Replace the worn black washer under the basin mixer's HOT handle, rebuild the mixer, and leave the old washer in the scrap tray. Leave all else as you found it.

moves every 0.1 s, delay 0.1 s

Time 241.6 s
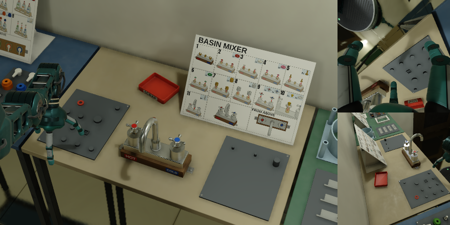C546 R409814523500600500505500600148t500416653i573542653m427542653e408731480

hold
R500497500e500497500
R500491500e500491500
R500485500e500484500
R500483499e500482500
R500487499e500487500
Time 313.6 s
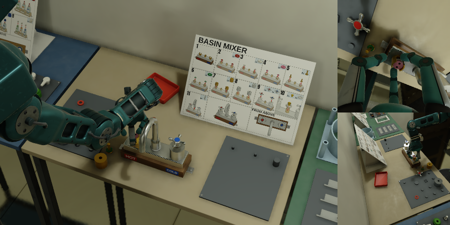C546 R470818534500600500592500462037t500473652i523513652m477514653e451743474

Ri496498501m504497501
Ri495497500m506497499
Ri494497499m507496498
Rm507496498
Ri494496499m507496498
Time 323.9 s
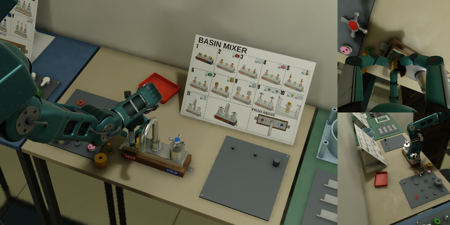C546 R470823534500600500592500462029t500477636i521512636m481511637e452741476

Rt500499499i499499499m502499498
Rt500501498i495497497m505497496
Rt500503497i492495494m509495494
R500499500t500506497i489494493m511494493
R500496500
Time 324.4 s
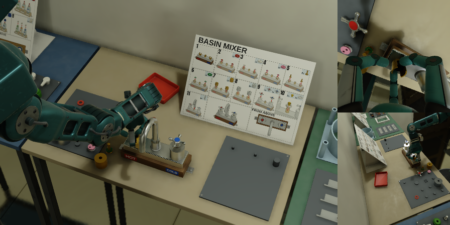C546 R470823534500600500592500462026t500480634i520512637m481511636e452741476

R500492500
R500489500
R500488499
R500489499
R499489500500501500500
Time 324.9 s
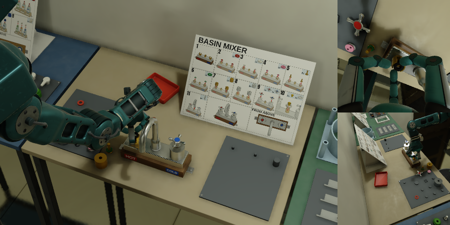C546 R470818534500600500592500462024t500484633i520512637m482511636e451743474

R493490501501505502500
R487491502502510505500
R481494502502514506500
R476497503503517506500
R474499503503517507500
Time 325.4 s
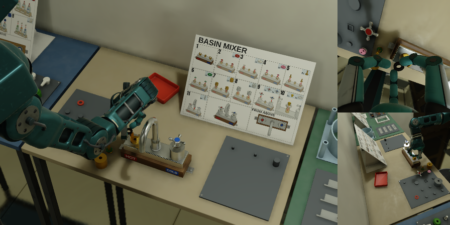C546 R463813535494600503585507448024t500484633i520512637m482511636e448747469

R474500502503517507500
R474501503503517507500
R475502503503517507500
R475503503503517507500
R474503502504517507500
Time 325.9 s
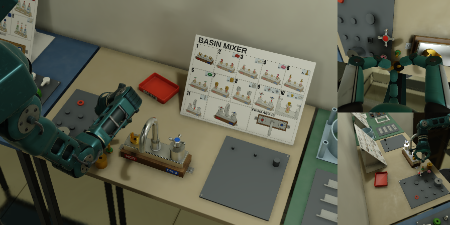C546 R450814537484598512563519425024t500484633i520512637m482511636e439754460

R474503502504517507500
R474504502503517506500
R474504503503517506500
R475504503503517507500
R475504503503517507500
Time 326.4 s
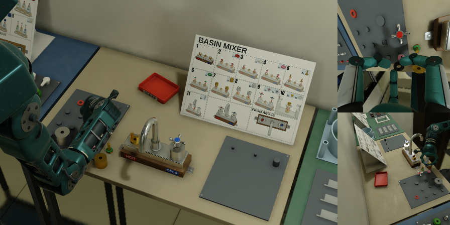C546 R436815538478595523534530411024t500484633i520512637m482511636e430759449

R475504502503516506500
R477504501503515506500
R481503502503512505500
R489502501502507503500
R496500501
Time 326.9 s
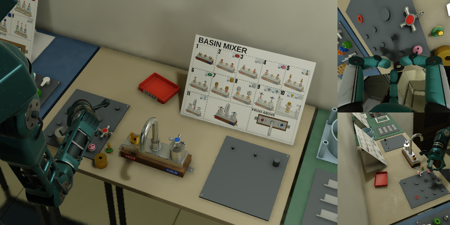C546 R424817540475591534506536407024t500484633i520512637m482511636e425761441

hold
hold
hold
hold
B506500500
B516500500
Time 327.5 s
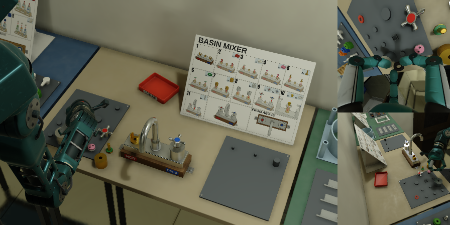C546 R424817540475591534506537407024t500484633i520512637m482511636e424761440

R501501501 B528500500
B539500500
B549500500
B557500501
B562500501
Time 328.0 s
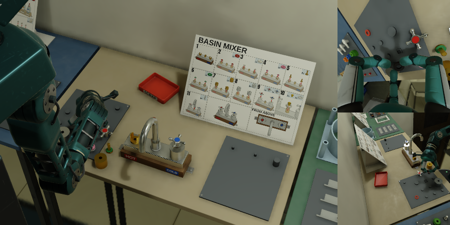C546 R432817553475591534506537407024t500484633i520512637m482511636e433761453

B566500501
B568500501
B568500501
B565500501
B560500501
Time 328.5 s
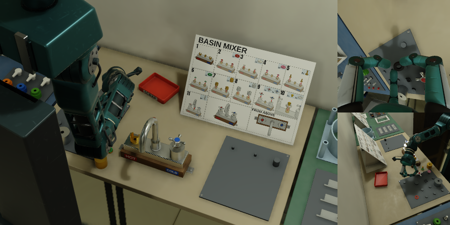C546 R451817582475591534506537407024t500484633i520512637m482511636e452761483

B554500501
B546500501
B536500500
B524500500
B512500500
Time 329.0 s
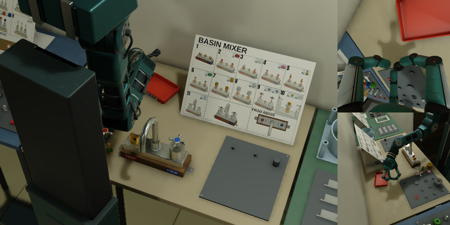C546 R465817605475591534506536407024t500484633i520512637m482511636e466761505

hold
hold
hold
hold
hold
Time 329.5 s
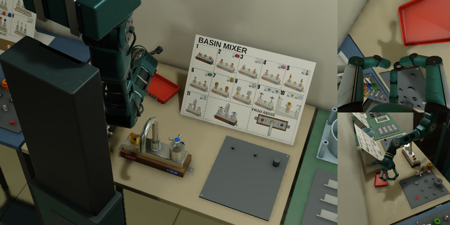C546 R466817607475591534506537407024t500484633i520512637m482511636e468761508

hold
hold
hold
hold
hold
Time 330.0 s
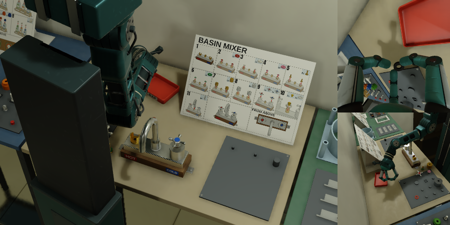C546 R466817607475591534506536407024t500484633i520512637m482511636e468761508

hold
R508499505
R516497510
R526495516
R533496519
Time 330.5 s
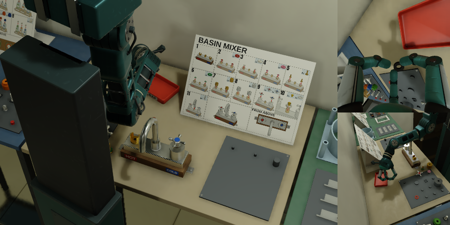C546 R470816609475591534506537407024t500484633i520512637m482511636e469761510

R535499521
R532504519
R523508514
R513511507
R505513503
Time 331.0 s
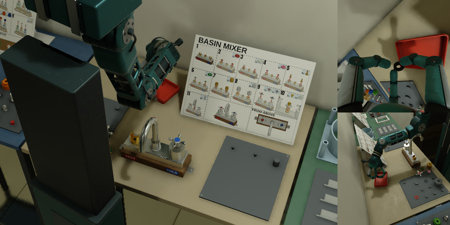C546 R485817619475591534506536407024t500484633i520512637m482511636e476757523

R502512501
R500508500
hold
hold
hold
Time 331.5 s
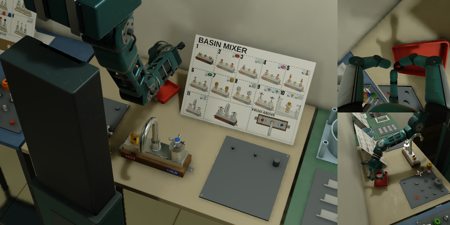C546 R487822620475591534506536407024t500484633i520512637m482511636e478756526

hold
R500505497500501500500
R501511496500502500500
R501515496500502500500
R501516498500502500500
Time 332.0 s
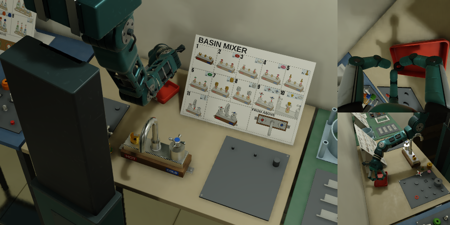C546 R487825618476591534505536407024t500484633i520512637m482511636e477756525

R500515499
R500513500
R500512500
R500512500
R500512500
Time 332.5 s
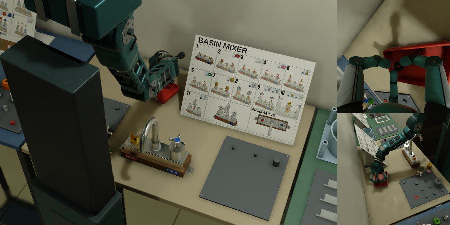C546 R487833618476591535503536407024t500484633i520512637m482511636e479754528

R501510500
R501506500
R500502500
hold
hold
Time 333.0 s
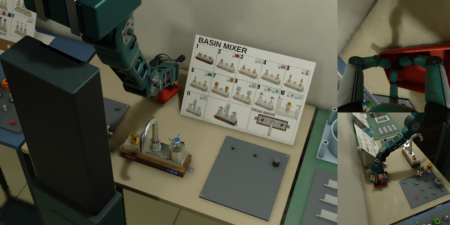C546 R487836618476591535503537407024t500484633i520512637m482511636e480753531

Rt500499501i490494494m509495494
Rt500495502i495497496m504498497
Rt500491503i501501499m498501499
Rt500491503i503502500m495503500
Rm495503500
Rt500497501i504502501
Ri504502501m499501500
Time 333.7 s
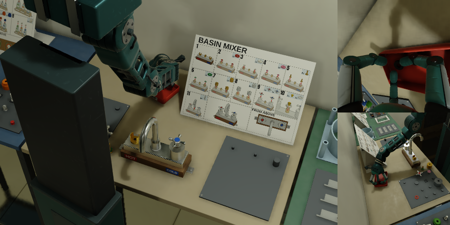C546 R487836618476591535503536407033t500474636i521512636m478513636e480753531

Ri504502501
hold
R501500499i504502501
R501496499
R500490500i503502502
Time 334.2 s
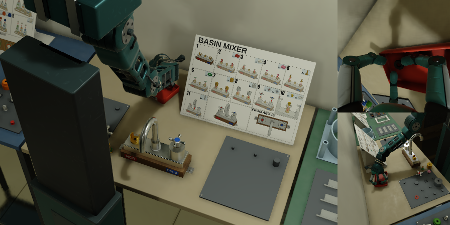C546 R487836618476591534504536407038t500473636i524514636m477514636e480753531

R500484501i500500501
R500483500i498499500
R496483498500498499500
R489484496499495498500i498499499
R478486493498491496500
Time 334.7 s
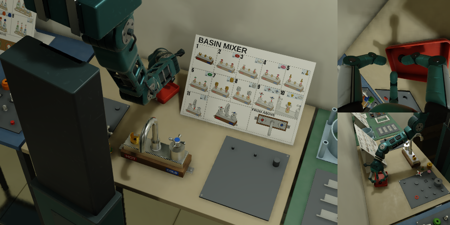C546 R486828617476591534506536407038t500473636i524514637m477514636e478755526

R467488489497486495500
R460490485497484494500
R457492484497483493500
R456494483496483493500
R455495484496482494500
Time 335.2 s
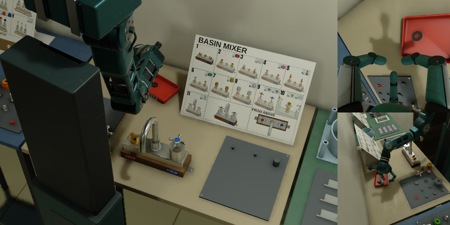C546 R467822610480595523533529410037t500473636i523514636m477514636e471759519

R456496485496482494500
R456497484496483494500
R456498484496483494500
R455498484497483493500
R455499484497483493500
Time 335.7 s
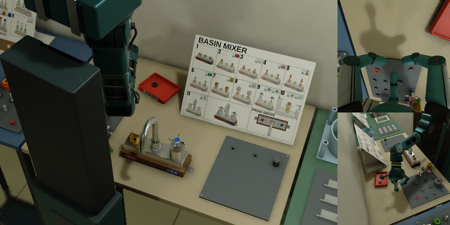C546 R444821601486598511563517424037t500473636i523514636m477514636e465760516

R455500483496483494500
R457501484496483494500
R457503485496483494500
R463506486497485495500
R472508490497488496500
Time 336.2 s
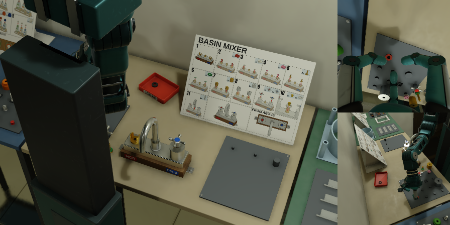C546 R421822593497600502584504446037t500473636i523514636m477514636e458759519

R484510494498493498500
R493511498
R499510499500499500500
R501505500
hold
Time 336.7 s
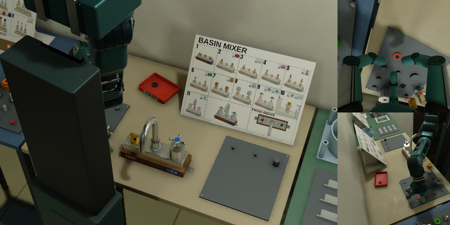C546 R415827590500600500589499455037t500473636i523514636m477514636e455757522

hold
hold
hold
R500505500
R500509500
R500512501
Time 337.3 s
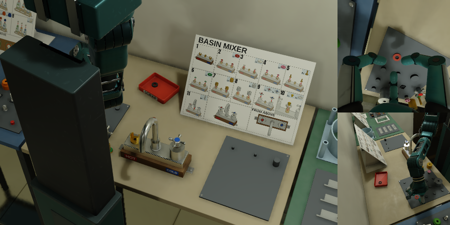C546 R416828590500600500589500454037t500473636i523514636m477514636e455757522

R500512501
R500511500500501500500
R500510500
R500510500
R500510500
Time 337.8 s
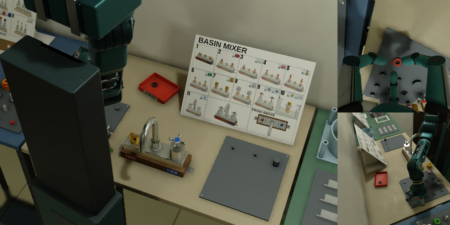C546 R415834591500600500589500454037t500473636i523514636m477514636e454757524

R500509500
R500508500
R500505500
hold
hold
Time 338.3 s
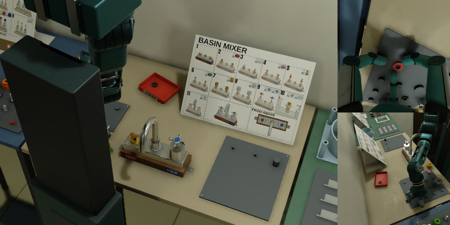C546 R415838591500600500589500454037t500473636i523514636m477514636e453756525

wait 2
R500501500t500505500i496498500m504498500
R499501500
Ri496498500m504498500
Rt500503500i496498500m504498500
Rt500499500i499499500m501500500
Rt500501499i496498498m504498498
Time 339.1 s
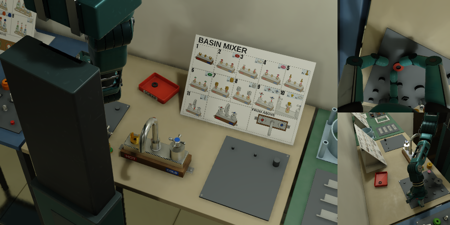C546 R415838591500600500589500454028t500478636i519511636m481511636e453756526

R500497500t500504497i492495495m508496495
R500494500t500507496i489494493m510494493
R500491500t500505497
R502490500
R506484501
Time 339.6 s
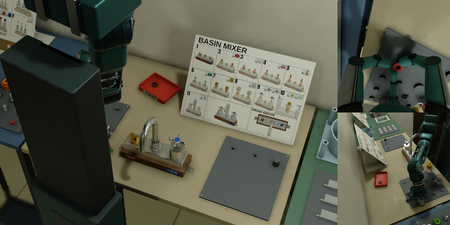C546 R415836591500600500589500454024t500484633i519511637m481511636e454756525

R514478501500499500500
R527475502
R540475504500498500500
R548478504
R551481505499498500500
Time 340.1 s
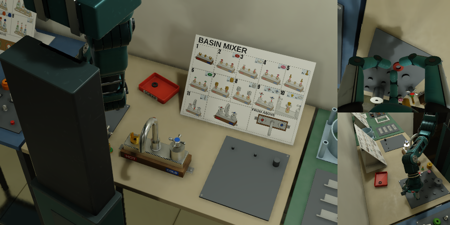C546 R426825592500600500589500455023t500484632i519511637m481511636e458758520

R552484505
R552484506
R553486506500498499500
R553487506
R554488505
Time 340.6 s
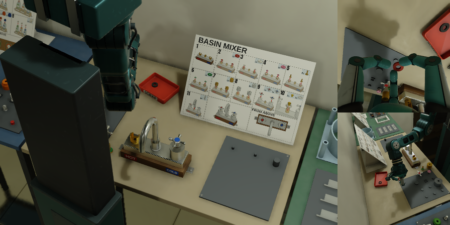C546 R453816594500600500591501458023t500484632i519511637m481511636e466758521

R554489505499499500500
R554490505499498500500
R554490506500498499500
R552491506500498499500
R548492505
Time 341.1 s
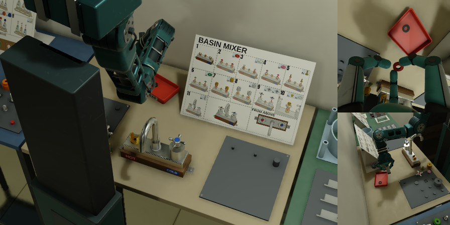C546 R482810597499600500592501460023t500484632i519511637m481511636e476755528

R537494503
R526496502
R513498501
hold
hold
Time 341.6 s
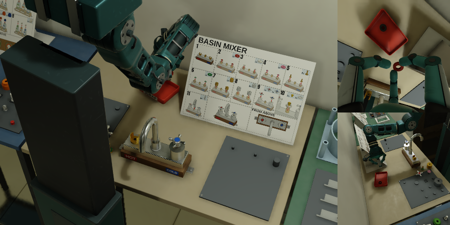C546 R499807599499600500592501461023t500484632i519511637m481511636e485751533

hold
R500500500500499500500
R500500500
R500500500500500500500 B494500500
B484500500
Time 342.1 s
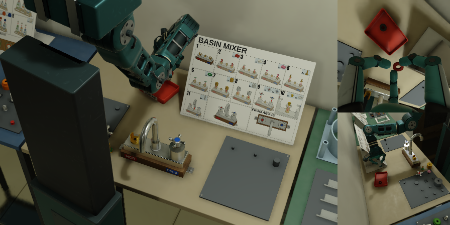C546 R499807599500600500593500462023t500484632i519511637m481511636e485751534

B472500500
B461500500
B452500500
B444500500
B438500500
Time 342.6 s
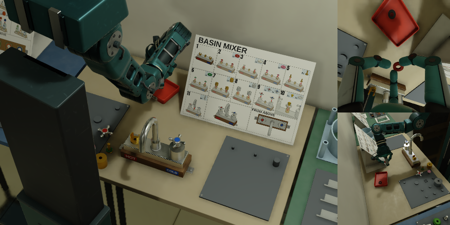C546 R491808586500600500592500462023t500484632i519511637m481511636e476751520

B434500500
B432500500
B432500500
B434500500
B438500500
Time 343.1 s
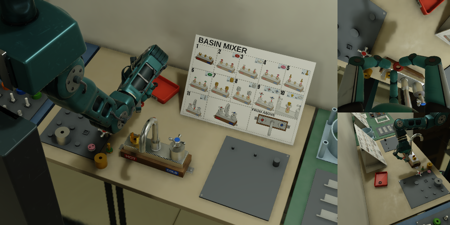C546 R472807556500600500592500462023t500484632i519511637m481511636e458751491

B445500500
B454500500
B464500500
B475500500
B486500500
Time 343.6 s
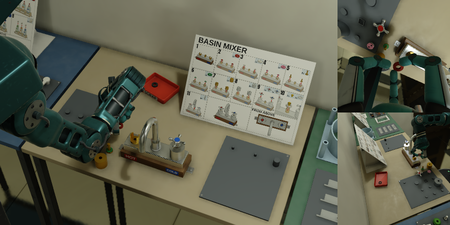C546 R457807533500600500592500462023t500484632i519511637m481511636e443751468

hold
hold
hold
hold
hold
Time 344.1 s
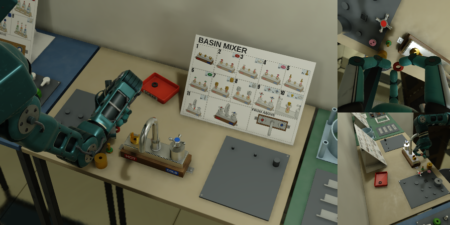C546 R455808531500600500592500462023t500484632i519511637m481511636e441751465

hold
hold
hold
hold
R506498501
